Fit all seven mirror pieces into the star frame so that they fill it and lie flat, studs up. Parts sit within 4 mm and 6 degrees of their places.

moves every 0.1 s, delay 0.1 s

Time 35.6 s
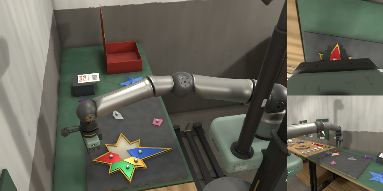C540 R447729424495600497459501591028e535664455

hold
R500500500
hold
hold
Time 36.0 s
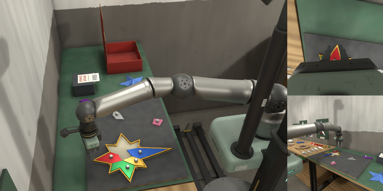C540 R446729424495600497459500591028e535665454

B505500500
B515500500
B526500500
B536500500
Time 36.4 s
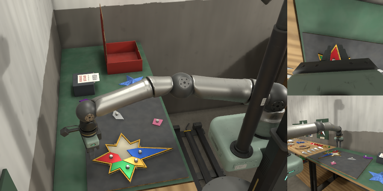C540 R446729426495600497459500591028e534665457

B545501500
B552501500
B558500500
B562500500
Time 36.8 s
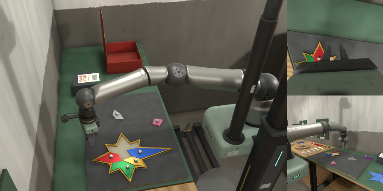C540 R442729445495600497459500591028e531665476

B564501500
B565501500
B564500500
B561501500
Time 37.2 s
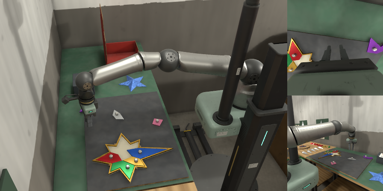C540 R436729477495600497459500591028e524665511

B556501500
B550500500
B543500500
B535500500
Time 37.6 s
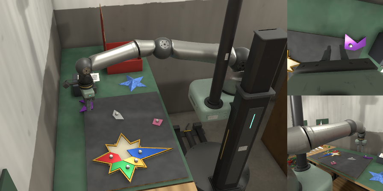C540 R432729499495600497459500591028e520665529

B525501500
B514501500
hold
hold
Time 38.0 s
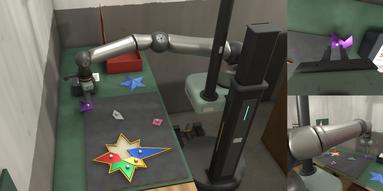C540 R429729510495600497459500591028e518665541

hold
hold
hold
R499506502
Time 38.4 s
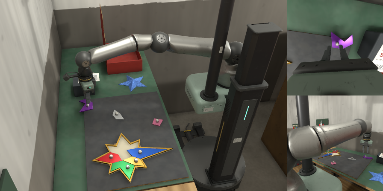C540 R430729510495600497459500591028e518665541

R499513505500499500500
R499517505
R499518502
R499515500
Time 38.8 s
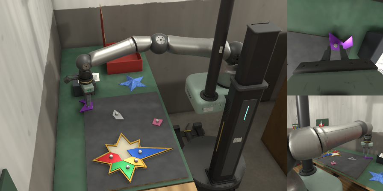C540 R429735512495600497458500591028e518667542

R499511500
R499507500
R500505500
hold
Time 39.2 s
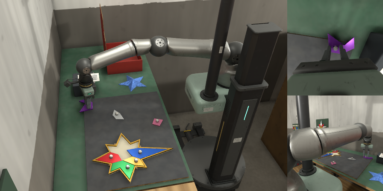C540 R429740512495600497458500591028e517670541

hold
hold
R500500500500500500472
hold
hold
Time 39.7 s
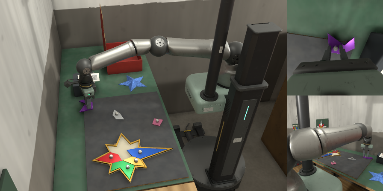C540 R429740512495600497458500591014e517670541

hold
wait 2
R500492500
R501483499500502500500
R506474491500510500500
